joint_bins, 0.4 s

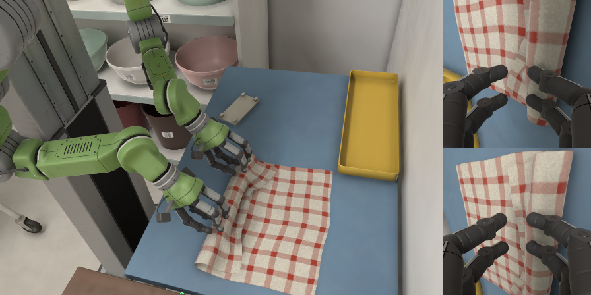R joints -17 -43 16 123 9 -72 -141, 371 -157 78, 59 -1 -81, -81 -1 -59, 20, tips 18 -18 147, 18 18 147, -18 18 147, -18 -19 147. L joints -51 -46 48 94 -4 -87 80, 370 24 77, 59 1 -80, -80 -1 -59, 21, tips 18 18 147, 18 -18 147, -18 -19 147, -18 19 147. Torso joints 786. Base. Camera 625 -586 818, -31 63 -71, 94 33 -11

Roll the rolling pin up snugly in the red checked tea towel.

109 116 114 132 82 173 153 42 128 128 128 128 128 128 128 128 128 128 128 128 101 122 116 131 89 138 164 42 128 128 128 128 128 128 128 128 128 128 128 128 128 128 128 128
